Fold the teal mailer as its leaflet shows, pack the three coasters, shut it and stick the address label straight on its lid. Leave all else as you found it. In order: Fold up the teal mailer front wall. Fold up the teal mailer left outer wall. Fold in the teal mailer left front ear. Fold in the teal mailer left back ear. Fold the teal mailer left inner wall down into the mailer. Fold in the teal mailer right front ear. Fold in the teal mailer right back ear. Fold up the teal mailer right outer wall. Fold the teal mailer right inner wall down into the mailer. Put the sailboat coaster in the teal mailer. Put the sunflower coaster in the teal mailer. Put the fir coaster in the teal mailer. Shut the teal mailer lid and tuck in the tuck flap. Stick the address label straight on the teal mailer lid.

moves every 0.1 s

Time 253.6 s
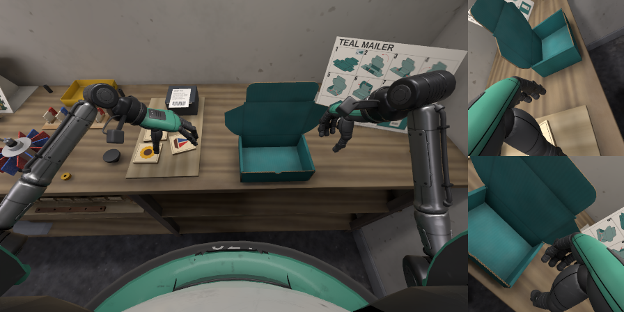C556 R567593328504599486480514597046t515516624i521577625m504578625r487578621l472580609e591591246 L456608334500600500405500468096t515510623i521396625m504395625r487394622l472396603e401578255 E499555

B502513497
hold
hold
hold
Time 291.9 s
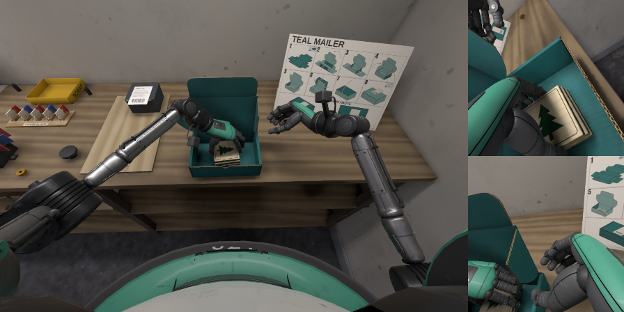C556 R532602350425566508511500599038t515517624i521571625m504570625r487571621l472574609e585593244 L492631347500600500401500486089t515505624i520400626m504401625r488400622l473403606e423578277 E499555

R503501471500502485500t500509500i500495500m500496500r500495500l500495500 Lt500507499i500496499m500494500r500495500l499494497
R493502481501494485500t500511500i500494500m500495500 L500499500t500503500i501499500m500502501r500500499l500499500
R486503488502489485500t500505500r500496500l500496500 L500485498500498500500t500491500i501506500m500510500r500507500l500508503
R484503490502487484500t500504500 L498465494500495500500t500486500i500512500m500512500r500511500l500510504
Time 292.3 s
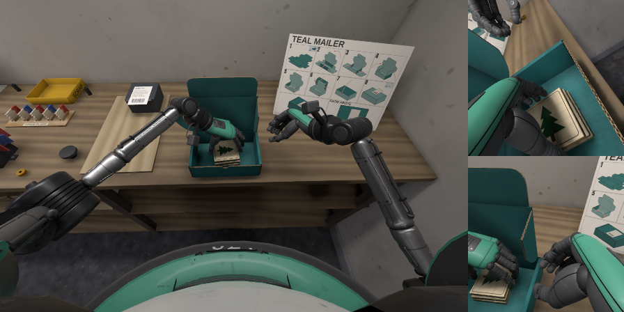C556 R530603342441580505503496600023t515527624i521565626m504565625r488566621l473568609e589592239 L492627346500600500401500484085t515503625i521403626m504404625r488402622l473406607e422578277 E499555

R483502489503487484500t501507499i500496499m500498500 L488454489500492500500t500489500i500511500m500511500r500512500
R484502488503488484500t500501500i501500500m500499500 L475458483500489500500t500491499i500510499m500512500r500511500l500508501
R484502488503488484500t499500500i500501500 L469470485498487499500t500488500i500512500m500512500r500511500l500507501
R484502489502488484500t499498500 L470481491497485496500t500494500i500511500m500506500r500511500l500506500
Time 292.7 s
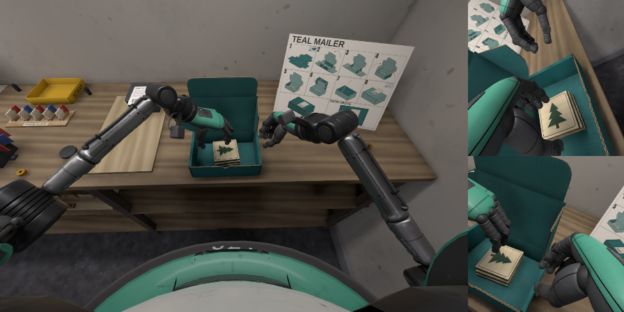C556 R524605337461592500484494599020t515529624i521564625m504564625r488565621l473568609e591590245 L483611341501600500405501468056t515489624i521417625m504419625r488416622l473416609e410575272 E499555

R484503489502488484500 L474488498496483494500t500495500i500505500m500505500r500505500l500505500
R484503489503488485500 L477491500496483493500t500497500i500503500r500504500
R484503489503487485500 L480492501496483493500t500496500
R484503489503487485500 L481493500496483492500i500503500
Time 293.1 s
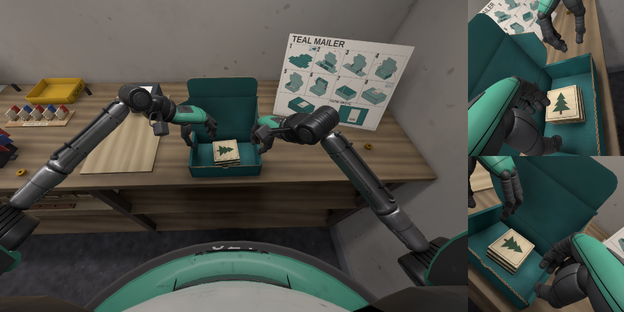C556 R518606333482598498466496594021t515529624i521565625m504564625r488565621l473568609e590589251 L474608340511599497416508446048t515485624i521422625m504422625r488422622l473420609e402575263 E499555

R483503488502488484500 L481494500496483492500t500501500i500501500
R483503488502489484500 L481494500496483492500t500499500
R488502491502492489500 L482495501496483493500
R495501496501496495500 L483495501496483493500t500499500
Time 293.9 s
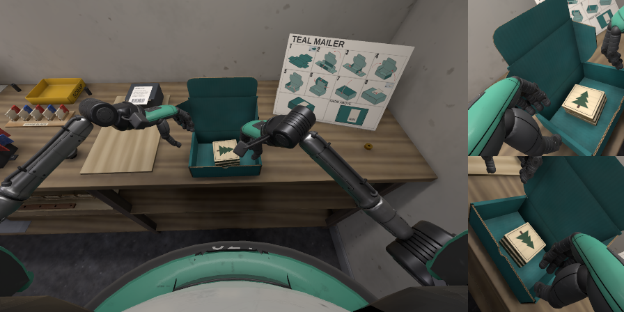C556 R514608329501600500453500588021t515529624i521565625m504564625r488565621l473568609e587588258 L461603340535594498455515412047t515484624i521423625m504422625r488422622l473420609e392574248 E499555

L486497500497483493500
L488498500496483493500
R500500500 L489497500496483492500
L490498500496483492500
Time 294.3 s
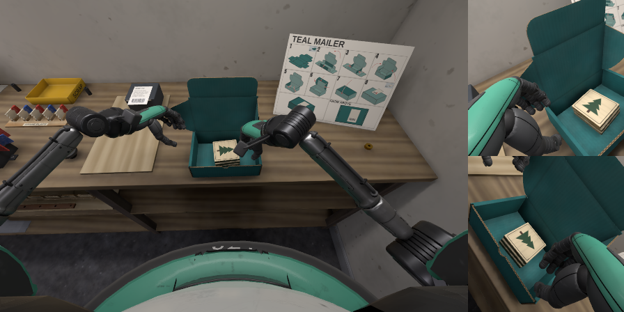C556 R514608329501600500453500589021t515529624i521565625m504564625r488565621l473568609e587588258 L456602341545589504479514403047t515484624i521423625m504422625r488422622l473420609e391573242 E499555

L490498500496483492500
R499500500 L491499500496483493500
R487502507500502500500 L493499499496483493500
R470505516500507500500 L494499499497482493500
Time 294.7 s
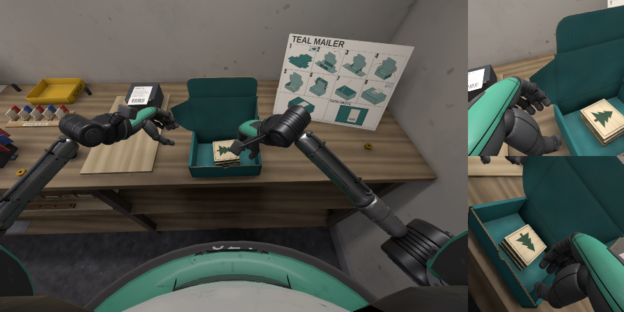C556 R510608331500600500455500589021t515529624i521565625m504564625r488565621l473568609e585589259 L453601341553584511505510401047t515484624i521423625m504422625r488422622l473420609e392576236 E499555

R458509523500510500500 L495499500497483492500
R456513525500512500500 L495500500496483492500
R465517524501512500500 L496501500496483492500
R477521521501512500500e477497515 L498500499496483492500
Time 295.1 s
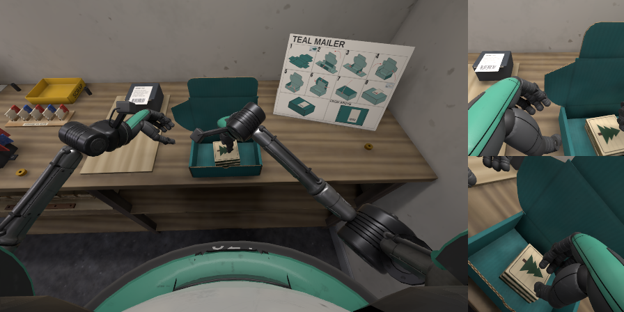C556 R495614340500600499470501596021t515529624i521565625m504564625r488565621l473568609e568591266 L452601341559578521530503405047t515484624i521423625m504422625r488422622l473420609e398581231 E499555

R490525518501509500500e491495512 L495501506498491491500
R498528516 L488501516501502489500
R500527510 L482502524503510487500
R499524504 L478502526503512485500
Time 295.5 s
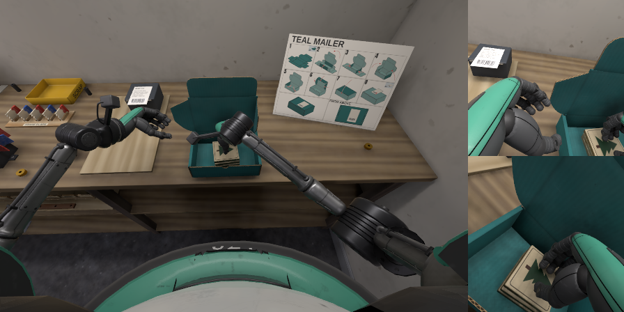C556 R493625346500600500476500597021t515529624i521565625m504564625r488565621l473568609e564590269 L447601347571568519526499404047t515484624i521423625m504422625r488422622l473420609e397581232 E499555

R499518500 L477501527504511485500
R501514500 L478500526504511486500
R502513499 L486500519504508490500
R502513499t502499500 L494500510
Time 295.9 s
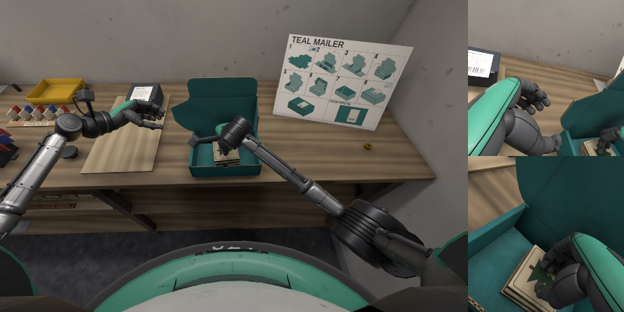C556 R492627347499600501476499597021t514528624i521564625m504564625r488565621l473568609e564590269 L440601356584554512513501401047t515484624i521423625m504422625r488422622l473420609e397580242 E499555

Rt502503500i500499500m500499500
Rt502507499i500497499m500498499
Rt502512498i500495499m500497499
hold
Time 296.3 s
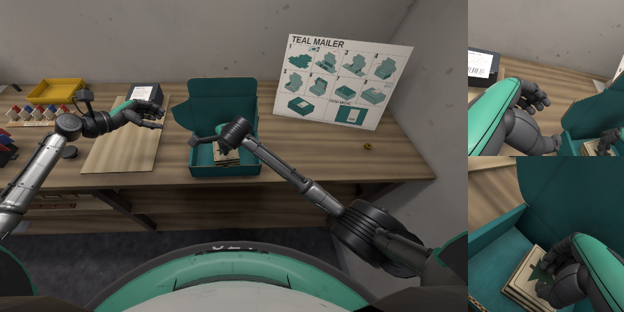C556 R492627346500600500476500597016t513531623i521561624m504562624r488565621l473568609e564590269 L440601356584554512514501401047t515484624i521423625m504422625r488422622l473420609e397580243 E499555

Rm500499500 L500501503
Rt502507499 L500502505
Rt502504499i500501500m500501500
Rt502502500i500502501m500502501
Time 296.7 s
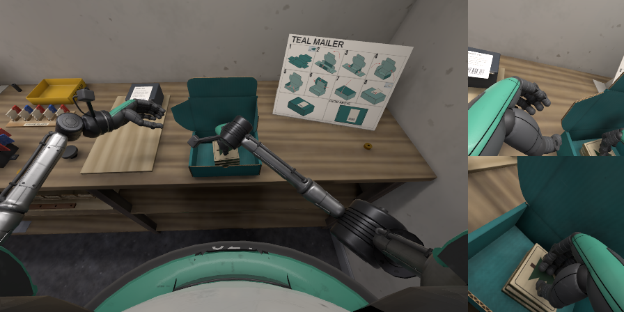C556 R492627346500600500476500597014t513532623i521559624m504562624r488565621l473568609e564590269 L440601357583554512514501401047t515484624i521423625m504422625r488422622l473420609e397580243 E499555

Rt502501501i500503501
Rt502501501
Rt502501501i500504501 L500502507500500499500
Rt502500501 L503504526500502496500
Rm500502501 L508507544500505494500
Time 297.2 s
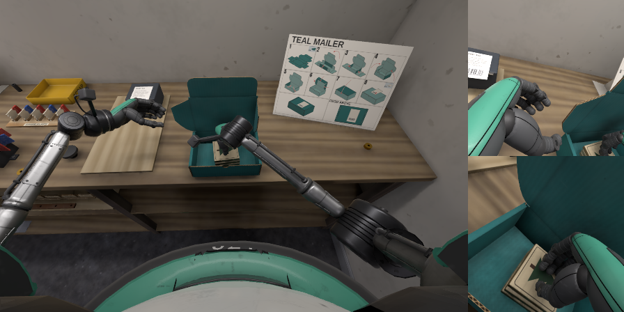C556 R492627346500600500476500597016t513531624i520561625m504563625r488565621l473568609e564590270 L441602360585552511513501401047t515484624i521423625m504422625r488422622l473420609e399581247 E499555

L513507549500507493500
Rt502499500m500502500 L518507539500507493500
Ri500502500 L525505520500504495500
Rt502500500 L527503501500501497500
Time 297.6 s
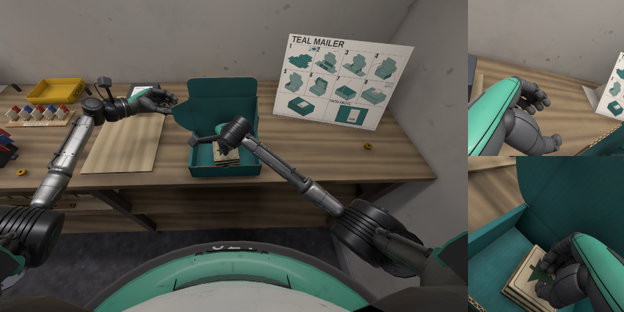C556 R492627346500600500476500597019t513529623i520562625m504564625r488565621l473568609e564590269 L448603374590543503504500400047t515484624i521423625m504422625r488422622l473420609e410581265 E499555

Rt502502500i500501500 L519502481
Rt502507499i500499500m500499500 L511501470
Rt503511499i500496500m500498500 L513501468
Rt503513497i500495499m500497499 L522501474
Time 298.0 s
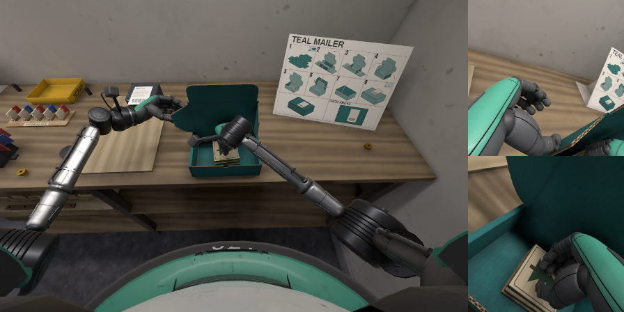C556 R492627346500600500476500597018t513530623i521562625m504563625r488565621l473568609e564590270 L455604364590543504504500400045t515482624i521423625m504422625r488422622l473420609e408585254 E499555

L531501484
Rt503508499i500500499m500499500 L536502495t501504501
Rt502501501i500503501m500501501 L537502504t501508501
Rt501496502i500505502m500503502 L535504507t501505502i500503500m500503500r500504500l500503500
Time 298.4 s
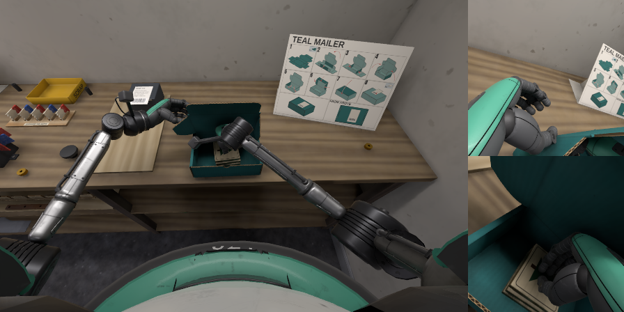C556 R493627346500600501476499597005t514539621i520558623m504561623r488565621l473568609e565590269 L466603361590543504504501400034t514472623i521423625m504422625r488422622l473420609e410587252 E499555

Rt501494502 L525505505t501502502i500505500m500505500r500505500l500505500
Rt501493502i501505502 Lt502500501i500505500m500505500r500505500l500505500
Ri501506502 Lt500500501i500505500m500505500r500505500l500505500
Rt501492503m500504502 Lt499499501i500505500m500505500r500505500l500505500
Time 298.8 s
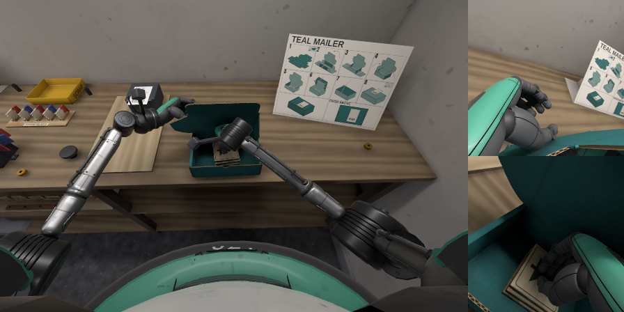C556 R492627346500600502476498597006t514538621i521557623m504560624r488565621l473568609e564590269 L472603362590543503503500400025t516468624i521428625m504428625r488428622l473426609e412587254 E499555

Li500505500m500505500r500505500l500505500
Ri500506502 Lt499498500i500505500m500505500r500506500l500505500
Lt499497500i500505500m500505500r500506500l500505500
Lt499497500i500505500m500505500r500506500l500505500
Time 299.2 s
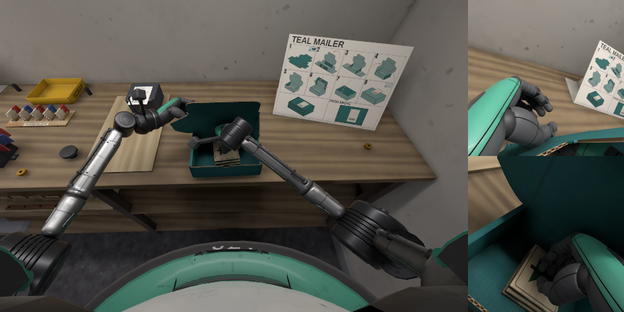C556 R492627346500600502476498597007t515537622i521559624m504561624r488565621l473568609e565590269 L472603362590543503504500400015t516464624i521434625m504434625r488435622l473432609e412588254 E499555

Rt500492502 Lt499498500i500505500m500505500r500506500l500505500
Lt499497500i500505500m500505500r500506500l500505500
Lt500497500i500505500m500505500r500506500l500505500
Lt500497500i500505500m500505500r500506500l500505500
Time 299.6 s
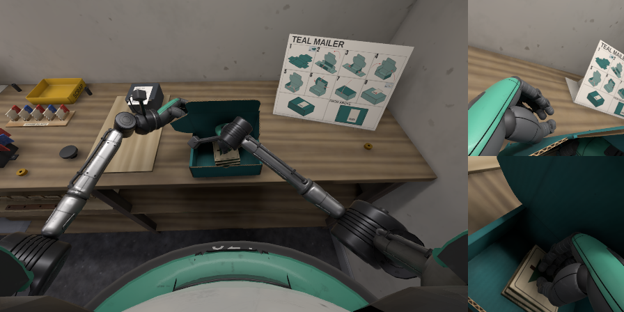C556 R492627346499600501476498597009t514536622i521559624m504561624r488565621l473568609e564590269 L472604362590543503504500400005t515460624i521441626m504440625r488442622l473438609e412588254 E499555

Lt500497500i500506500m500505500r500506500l500505500
R503512499 Li500506500m500505500r500505500l500505500
Li500506500m500505500l500505500
Li500502499m500501499l500504500
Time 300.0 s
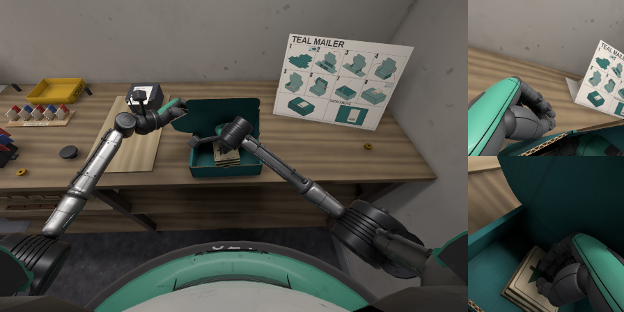C556 R492627347499600501476498597010t515536622i521560624m504561624r488565621l473568609e564590269 L472604362590543503504500400000t515458624i521446626m504446626r488449622l473444609e412588254 E499555

Lt501489496i499507497m500502498
Lt502477490i499513494m500505497
Lt503475490i499512494m500506498
Lt502486495i500506497m500503500
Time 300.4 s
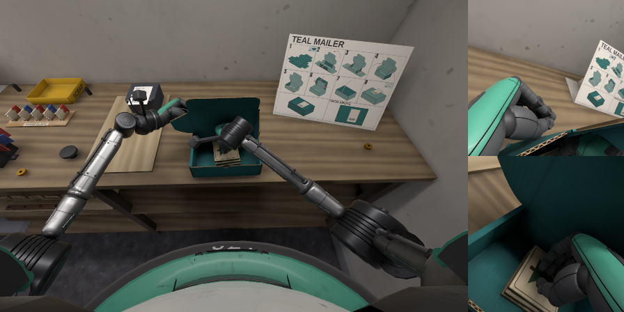C556 R492627347499600501476498597010t515536622i521560624m504561624r488565621l473568609e564590269 L472604362590543503504500400000t514456624i521450625m504449624r488449622l473447609e412588254 E499555

Lt501497499i500501500m500500501
Lt501499499i500499500
Lt501499499
hold
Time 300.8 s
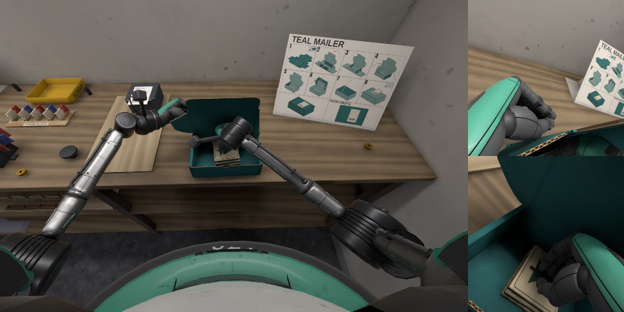C556 R492627346499600501476498597010t515536622i521560624m504561624r488565621l473568609e564590269 L472604362590543503504500400000t514458624i521449626m504448625r488449622l473447609e413588254 E499555

L500500501t501497499i501501500
hold
hold
hold
Li499501499
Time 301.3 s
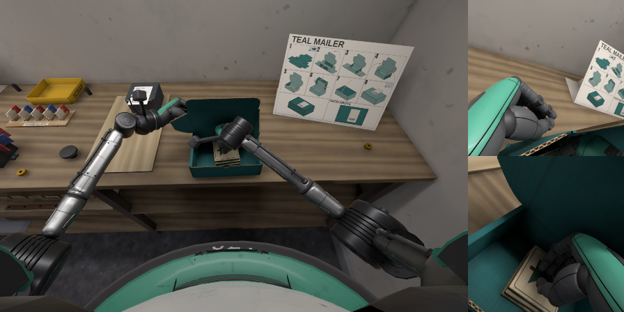C556 R492627346499600501476498597010t515536622i521560624m504561624r488565621l473568609e564590269 L472604362590543503504500400000t514457624i523448626m504448625r488449622l473447609e413588254 E499555

hold
hold
hold
hold
hold
hold
Lt500498499
Li501499500
hold
hold
Li500499500
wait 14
Li500498500
hold
Lt500498498
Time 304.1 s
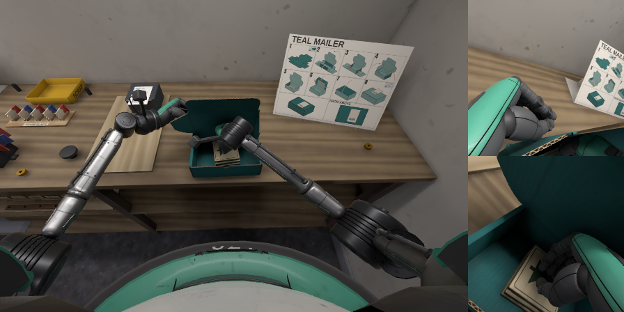C556 R492627346499600501476498597010t515536622i521560624m504561624r488565621l473568609e564590269 L472604362590543503504500400000t513458624i522450625m504449625r488449622l473447609e413588254 E499555

Li501498500
Lt500497499
Lt500497499
L499501501i501496501
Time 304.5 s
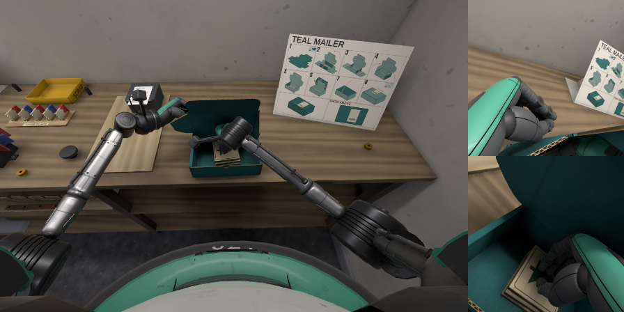C556 R492627346499600502476498597010t515536622i521560624m504562624r488565621l473568609e565590269 L472604362590543503504500400000t513458623i522450625m504448625r488449622l473447609e413588254 E499555

L492502507t500500499m500498500r500498500l499498500
L482503514t500502500i500495501m500499500l500498500
L477503516t500509500i501490500m500493500r500493500l499493500
L478503514t500515501i502484501m500488500r500487500l500491500
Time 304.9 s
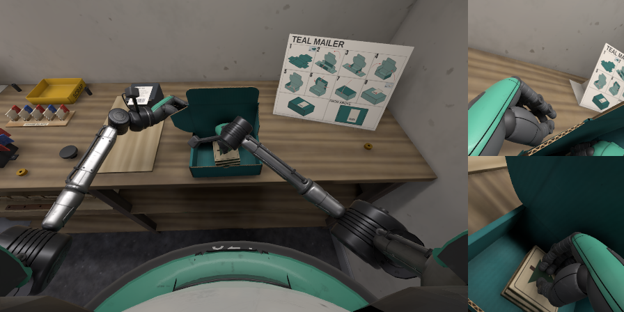C556 R492627347499600501476498597010t515536622i521560624m504562624r488565621l473568609e564590269 L465605366590543503504500400003t513463623i523445626m504444625r488444622l472442609e413587256 E499555

L481503511t501519500i500482500m500486500r500483500l500483500
L482502510t501519500i499484499m500485500r500483500l499483500
R503511500494500497500 L483503508t501514500i498486499m500486500l501487500
R502511501488500496500 L484503507t500507500m500490500r500491500l500491500
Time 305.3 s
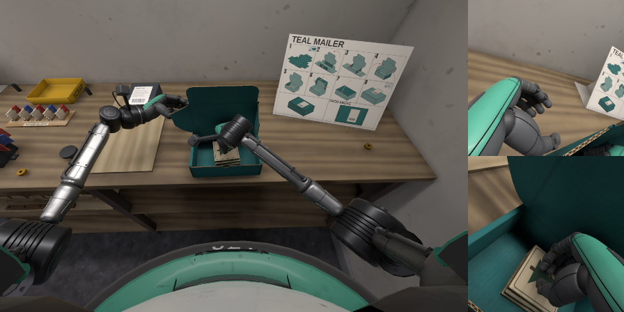C556 R492627347500600498476502597012t515533623i521560624m504561624r488565621l473568609e564590270 L458605369590543504504500400044t514484624i522424626m504426625r488426622l472424609e412585260 E499555

R502510502484500495500 L486503507
R502510502483500495500i500505502 L487502507
R502509501484500495500i500507502m500505502 L490503505t501500501
R503509500484500495500i500508503m499506503 L492502503t501499501i499501500
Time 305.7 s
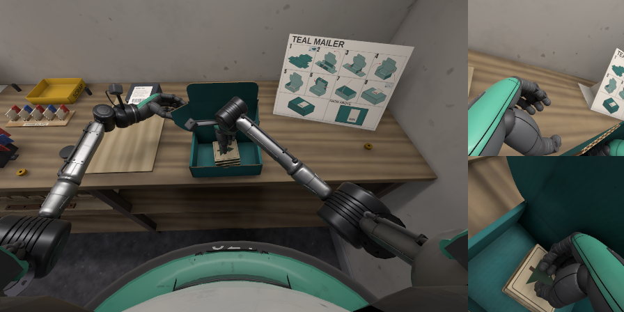C556 R492627347505597478476522595015t514530624i521559623m504561624r488564621l473568609e558586276 L453606371590542504504500400048t514485624i522421626m504423625r488422622l472420609e412584261 E499555

R503509500488500496500i500510503m499507503 L496501502
Ri501510503r500501500
Ri501511503m499508503r500502501
Ri501512504
Ri501513503m500509503
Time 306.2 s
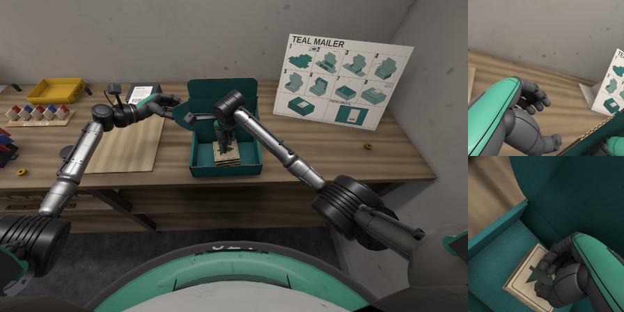C556 R492626348507596472477529593016t514530624i521560624m504562624r488566622l473568609e555584279 L453606371590543504504500400046t515484624i521422625m504423625r488422622l472420609e412584262 E499555

Ri501514503m500509503
Ri501515503m500509503 L500501498
Ri500515503m500509503r500500499 L499499489
Ri500516503m500510503 L501498482e488503479
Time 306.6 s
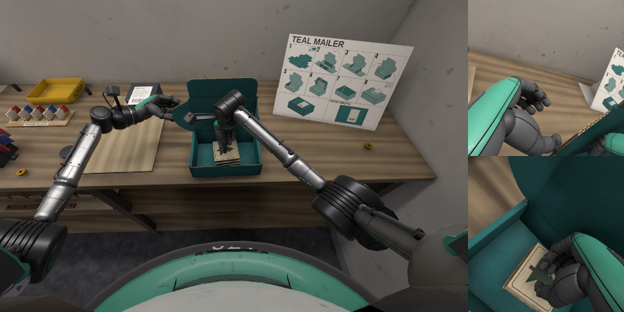C556 R492626347507596472477529593017t514530624i521561624m504563624r488565622l473568609e555584279 L452606368590543504504500400046t515483624i521422625m504423625r488422622l472420609e411584259 E499555

Ri500517504 L505498479
Ri500518504m500510504 L510500480
R503511499 L515501482t501504500
Ri501519503 L519501485
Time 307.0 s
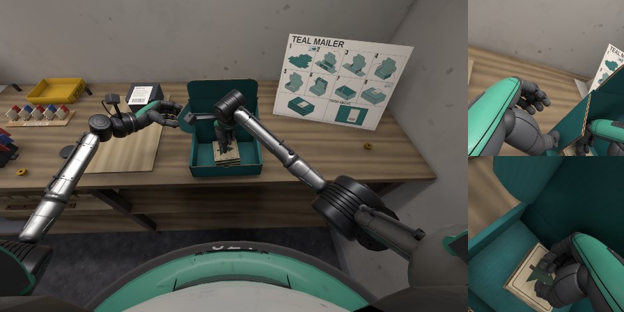C556 R492626347507596472477529593019t514530624i521561625m504565625r488566621l473568609e555584279 L457605360590543504504501400042t514479624i521422625m504423625r488422622l472420609e407586251 E499555

L523501490t501508500
Ri501520502 L525502495t501508501
L526502501
Ri501521502 L525501506t502505501
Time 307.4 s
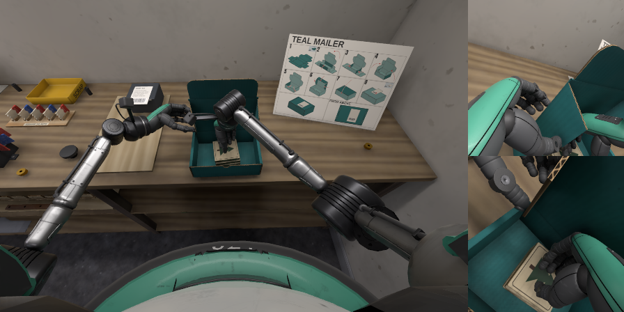C556 R492626347507596472477529593019t514530624i521563625m504565625r488566621l473568609e555584280 L466605358590543504504500400049t514487625i521422625m504423625r488422622l472420609e409587249 E499555

Rm499508504r500499500 L522499511t502502500
Ri501520503 L518498512t502500500
L510499509
Ri501520503 L503500505t502498500
